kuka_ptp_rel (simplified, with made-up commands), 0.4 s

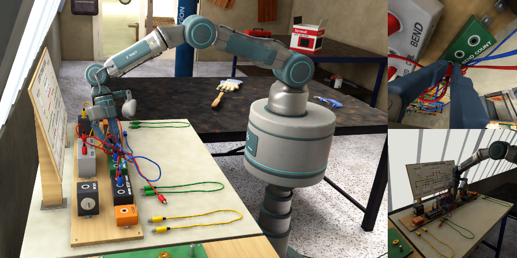R joints -6 66 55 -155 -73 59, 699 175 74, -24 37 -90, -89 -46 4, 11. Torso joints 250. Base. Camera 630 1396 655, -15 -91 -38, -99 13 7

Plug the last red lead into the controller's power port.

PTP_REL {A1 0.02, A2 1.12, A3 -0.59, A4 0.07, A5 0.43, A6 -0.23}
GRIP(0.0)
